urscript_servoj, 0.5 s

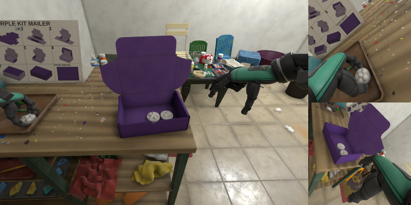R joints 48 57 -13 111 85 -79 -16, 534 -241 928, 8 12 -99, 67 73 14, 88, tips 15 -5 124, 24 98 126, 6 98 125, -10 40 66, -22 39 60. L joints 49 76 -34 93 68 -56 16, 585 456 819, 1 0 -100, -100 -5 -1, 44, tips 15 -16 124, 24 -75 125, 6 -75 125, -10 -40 61, -21 -40 55. Torso joints 156. Base. Head -2 26. Camera 199 -3 1205, 77 -3 -64, -3 -100 1
servoj([0.8364, 0.9896, -0.2239, 1.9290, 1.4750, -1.3708, -0.2776]) # right
rq_move(20) # right
set_thumb([0.015, -0.005, 0.124]) # right
set_index([0.024, 0.098, 0.126]) # right
set_middle([0.006, 0.098, 0.125]) # right
set_ring([-0.010, 0.040, 0.066]) # right
set_little([-0.022, 0.039, 0.060]) # right
servoj([0.8585, 1.3184, -0.5974, 1.6227, 1.1912, -0.9760, 0.2875]) # left
rq_move(139) # left
set_thumb([0.015, -0.016, 0.124]) # left
set_index([0.024, -0.075, 0.125]) # left
set_middle([0.006, -0.075, 0.125]) # left
set_ring([-0.010, -0.040, 0.061]) # left
set_little([-0.021, -0.040, 0.055]) # left
set_torso([0.156])
set_base([0.000, 0.000, 0.0000])
set_head([-0.0279, 0.4487])

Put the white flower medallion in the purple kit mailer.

servoj([0.8353, 0.9902, -0.2230, 1.9291, 1.4757, -1.3705, -0.2783]) # right
rq_move(21) # right
set_thumb([0.015, -0.005, 0.125]) # right
set_ring([-0.010, 0.040, 0.065]) # right
set_little([-0.021, 0.039, 0.059]) # right
servoj([0.9148, 1.3207, -0.5695, 1.6554, 1.1995, -1.0665, 0.2996]) # left
rq_move(178) # left
set_thumb([0.015, -0.024, 0.123]) # left
set_index([0.024, -0.071, 0.124]) # left
set_middle([0.006, -0.070, 0.124]) # left
set_ring([-0.010, -0.041, 0.058]) # left
set_little([-0.021, -0.040, 0.052]) # left
set_base([0.000, 0.000, -0.0001])
